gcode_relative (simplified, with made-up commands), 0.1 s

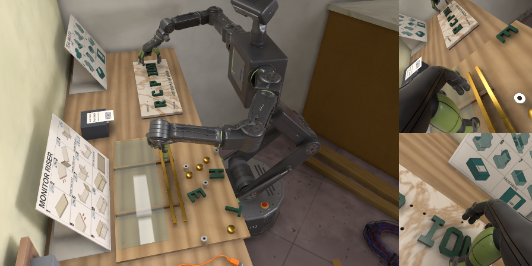R 454 -430 72, 0 2 -100, 100 0 0, 69, tips 15 5 124, 24 89 125, 7 89 125, -10 40 66, -21 39 59. L 490 346 112, -1 -1 -100, -1 100 -1, 50, tips 15 -14 124, 24 -79 125, 7 -79 125, -10 -40 66, -21 -39 60. Base. Camera 569 1260 984, -18 -74 -65, -98 22 1

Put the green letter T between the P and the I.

T1 G91 G1 X0.0 Y0.0 Z6.5 A0.0 B0.0 C0.0 S69.5
T2 G91 G1 X0.0 Y0.0 Z0.0 A0.0 B0.0 C0.0 S49.6
